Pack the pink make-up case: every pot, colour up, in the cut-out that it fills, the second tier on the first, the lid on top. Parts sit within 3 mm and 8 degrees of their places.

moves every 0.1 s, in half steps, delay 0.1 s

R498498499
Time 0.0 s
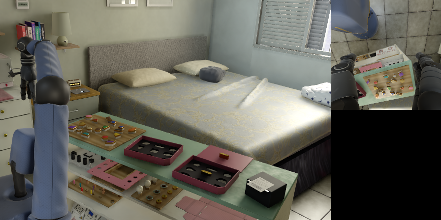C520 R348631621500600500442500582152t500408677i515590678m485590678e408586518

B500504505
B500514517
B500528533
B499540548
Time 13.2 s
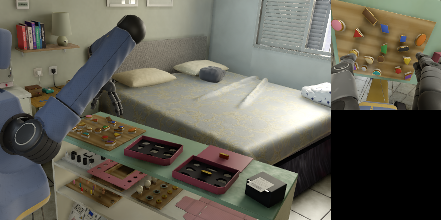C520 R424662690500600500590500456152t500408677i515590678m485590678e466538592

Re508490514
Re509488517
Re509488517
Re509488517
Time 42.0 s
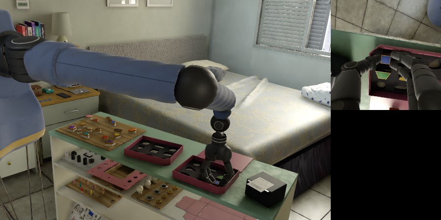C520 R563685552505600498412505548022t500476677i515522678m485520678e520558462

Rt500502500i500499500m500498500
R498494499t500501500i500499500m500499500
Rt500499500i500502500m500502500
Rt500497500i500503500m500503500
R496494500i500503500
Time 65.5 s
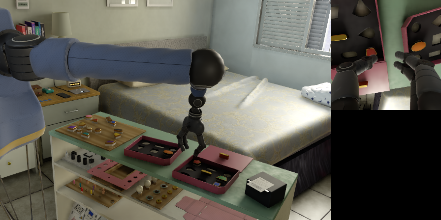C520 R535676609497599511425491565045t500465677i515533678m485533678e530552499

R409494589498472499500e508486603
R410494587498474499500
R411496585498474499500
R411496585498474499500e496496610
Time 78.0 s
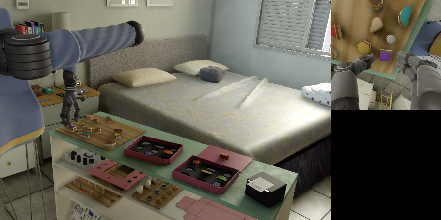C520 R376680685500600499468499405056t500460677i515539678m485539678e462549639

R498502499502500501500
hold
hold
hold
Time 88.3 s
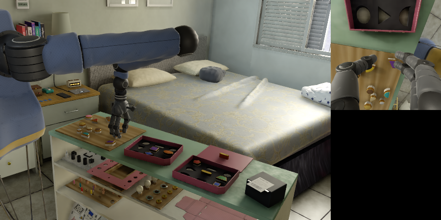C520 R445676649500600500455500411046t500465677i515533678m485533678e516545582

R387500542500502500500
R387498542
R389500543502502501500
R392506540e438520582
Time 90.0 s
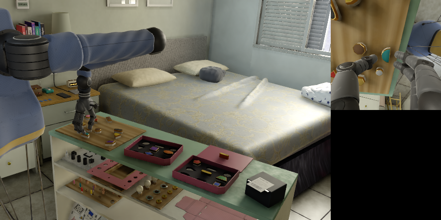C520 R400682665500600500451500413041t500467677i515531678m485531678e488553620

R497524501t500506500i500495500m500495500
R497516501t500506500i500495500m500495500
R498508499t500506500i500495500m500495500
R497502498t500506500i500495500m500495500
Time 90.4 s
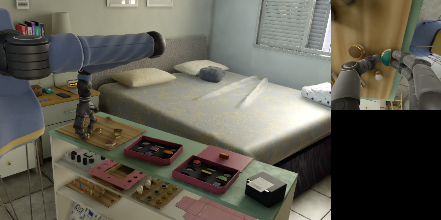C520 R401687665500600500451500413026t500476677i515524678m485525678e487557620

Rt500506500i500495500m500495500
Rt500503499i500499500m500499500
Rt500506497i500496498m500497498
Rt500510496i500494498m500494498
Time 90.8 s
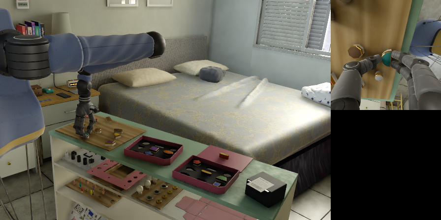C520 R401687665500600500451500413024t500477677i515523678m485524678e487557620

Rt500510496i500492497m500492497
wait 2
Rt500510497
hold
R498498499
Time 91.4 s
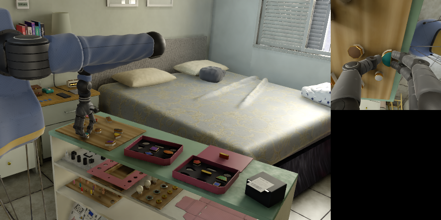C520 R400687665500600500451500413022t500478677i515523678m485523678e487558620

hold
hold
R498484499
R499468497
R512452491499500502500
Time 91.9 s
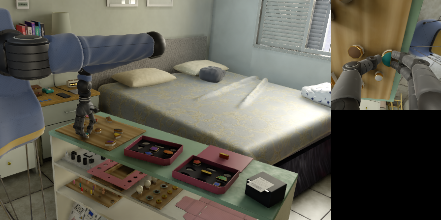C520 R401687665500600500451500413022t500478677i515523678m485523678e488557620

R529446482497500501500
R552452469495498502500e543462453
R567464462494498503500e557466436
R586478450490498506500
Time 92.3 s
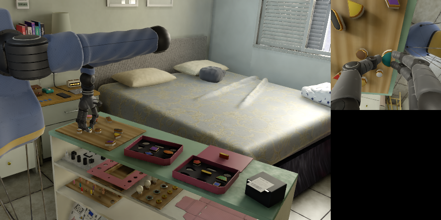C520 R407677661499600498451498413022t500478677i515523678m485523678e494549613

R601490442490498506500
R606498438488496505500
R606498438488496505500e561492404
R606498438488496505500e553486406
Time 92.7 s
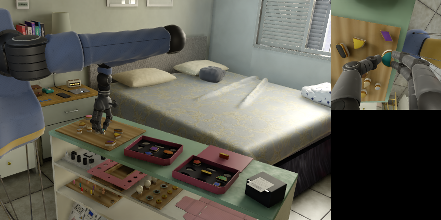C520 R431674648494599490454489412022t500478677i515523678m485523678e512546588

R606498438488498505500
R606500438489498503500
R605506440491496504500
R592510446491496504500e525500431
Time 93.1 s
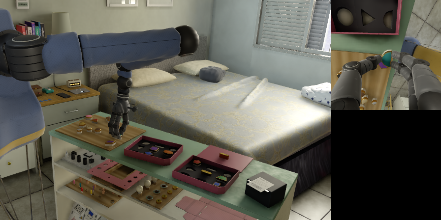C520 R452674636491598484456481412022t500478677i515523678m485523678e520545573

R573512456492498502500e515498453
R553512470493498501500
R538510478
R519508487
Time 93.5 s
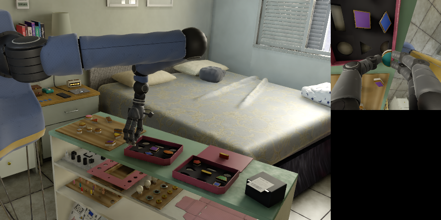C520 R470677626488597478458475413022t500478677i515523678m485523678e524545560

R505504496498500499500
R498502499
hold
hold
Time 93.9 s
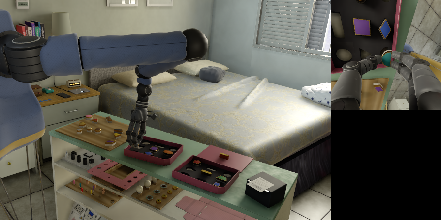C520 R473679624488597477459474413022t500478677i515523678m485523678e525546559

hold
R496504500t500508497i500494498m500494498
R496514500500502500500t500506498i500495499m500495499
R497518501m500496499
R497516501t500505498i500496499
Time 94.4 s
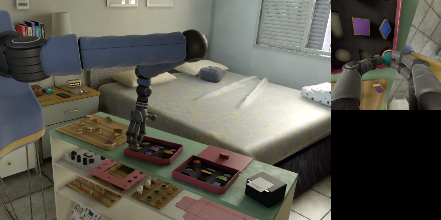C520 R472681624488596476458474413022t500478677i515523678m485523678e525547559

R498514499
R497510498t500504499
R497504498m500496499
R497502501i500496499
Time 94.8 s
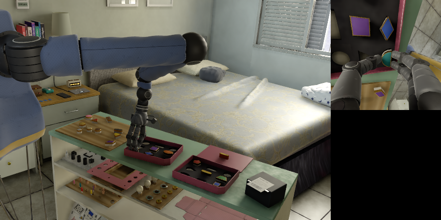C520 R472685624488596476458474413023t500478677i515523678m485523678e525549560

Rm500497499
hold
Ri500497499
Rt500504499
Rt500503499m500498499
Rt500501500i500499500m500499500
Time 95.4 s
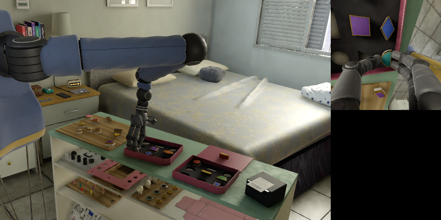C520 R472685625488597477458474413024t500477677i515523678m485524678e525549560

R498494499t500499500i500501500m500501500
Rt500498500i500502500m500502500
Rt500497500i500504500m500503500
R496496500i500503500m500503500
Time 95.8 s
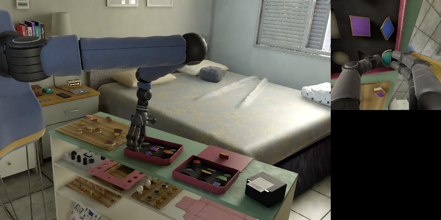C520 R472685625488597477458474413027t500476677i515525678m485525678e525549560

R496494500t500497500i500501500m500501500
R498484499i500499500m500499500
R498472499t500499499m500499500
R498468499
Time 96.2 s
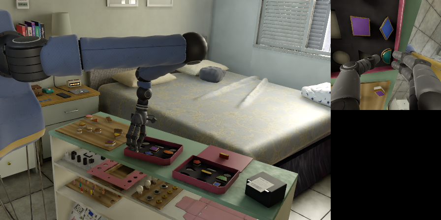C520 R473683625488597477458474413031t500472677i515526678m485526678e525549560

R497472498e499486497
R496482500e500488500
hold
R498498499
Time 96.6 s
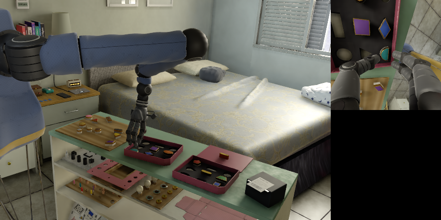C520 R472678625488597477458474413031t500473676i515526678m485526678e525545559

hold
hold
hold
R484494512501502498500t500491500i500509500m500508500
R469492526504502497500t500490500i500510500m500510500
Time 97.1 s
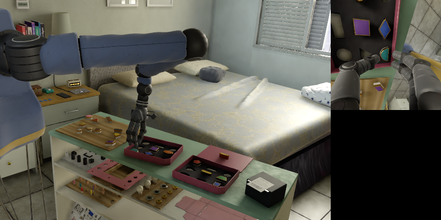C520 R472678624488597477458474413031t500473676i515526678m485526678e525545559

R454490541506502497500t500492500m500508500
R442488554506502497500
R427490569507504495500e475502569
R414492580510504494500e464500585
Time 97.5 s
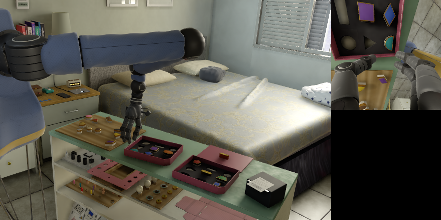C520 R462676635490598481456478413050t500463676i515536678m485535678e521545571

R408494586510504494500
R408496586510506494500
R408498586512506495500
R409498584512504495500e448510585
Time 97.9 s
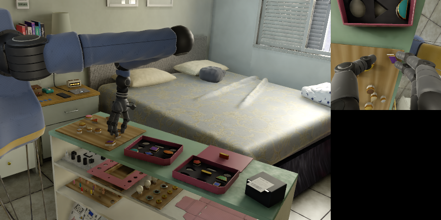C520 R443676654494599488451487414050t500463676i515536678m485535678e510547591

R408500586512504495500e442510587
R410504582510504494500e439510585
R420510572510504494500e443514573
R434512560510504494500
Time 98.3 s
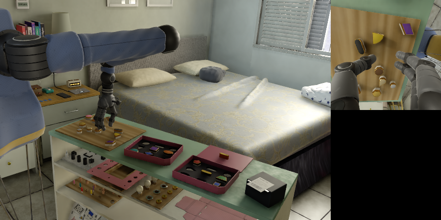C520 R423677672498600495448495414050t500463676i515536678m485535678e496549611

R453514543
R465512529505502498500
R482508515
R493504505
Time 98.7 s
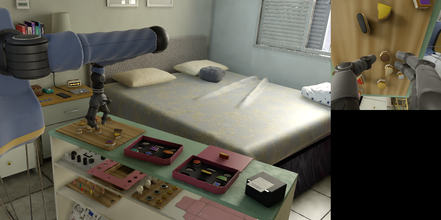C520 R415680681500600499447499415050t500463676i515536678m485535678e490551617

R498502499
hold
hold
hold
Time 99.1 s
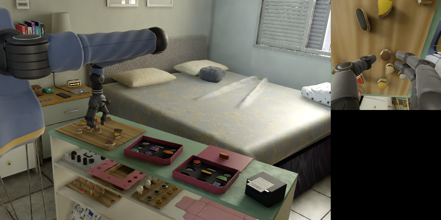C520 R414681681500600500447500415050t500463676i515536678m485535678e490552618

R497508501t500505500i500495500m500495500
R500518500
R498524499t500505500i500495500m500495500
R498522499t500505500i500495500m500495500
R498516499t500505500i500495500m500495500
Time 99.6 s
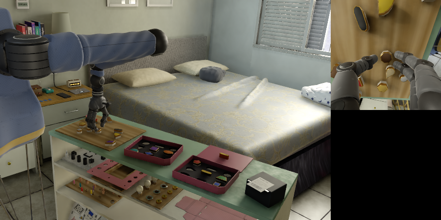C520 R414685681500600500447500415040t500468676i515531678m485530678e490556618

R497508501t500505500i500495500m500495500
R496502500t500505500i500495500m500495500
Rt500505500i500495500m500495500
Rt500499500i500495500m500495500
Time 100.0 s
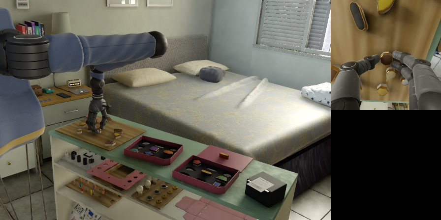C520 R414687682500600500447500415030t500473676i515526678m485525678e489557618

Rt500502499i500498499m500498499
R498498499t500506498i500497498m500496498
Rt500511497i500495498m500495498
R498498499t500511497i500494498m500493498
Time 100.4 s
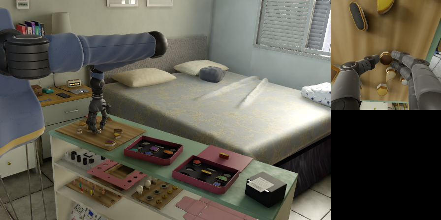C520 R414687681500600500447500415027t500473676i515523678m485523678e489557618

hold
R498494499i500493498m500492498
R498482499
R499468497
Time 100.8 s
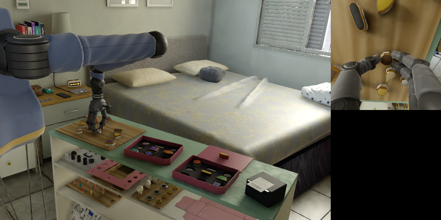C520 R414687681500600500447500415025t500476676i515523678m485524678e490557618

R512454491500504500500e516468484
R527446481500506500500
R548452467501508498500
R567466455500512500500
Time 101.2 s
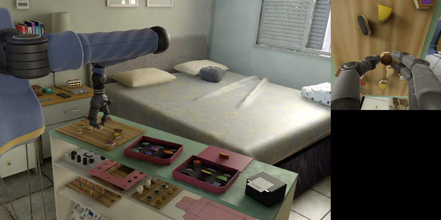C520 R419677679500600501444500417025t500475676i515523678m485524678e496548611

R587480443498514499500
R601488435498516499500e569490406
R603496432500518500500e566492399
R604496430501518498500e565496392
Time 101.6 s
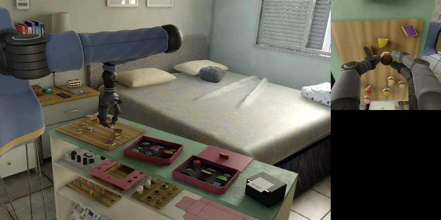C520 R436674668500600501437501423025t500475676i515523678m485524678e507546597

R604496430499518497500e557498394
R605498431499518497500e551500393
R603498432500518500500e546502390
R604496433500518500500e543500387
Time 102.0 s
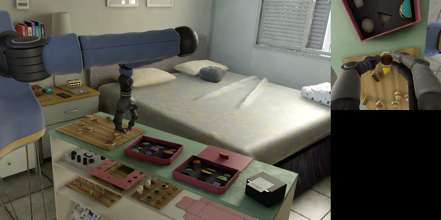C520 R460674653501600501427502432025t500475676i515523678m485524678e519545574

R605498431499518497500e537504390
R605498431499518497500e530506389
R604498430499518497500e524506392
R605496431499518497500e520504392
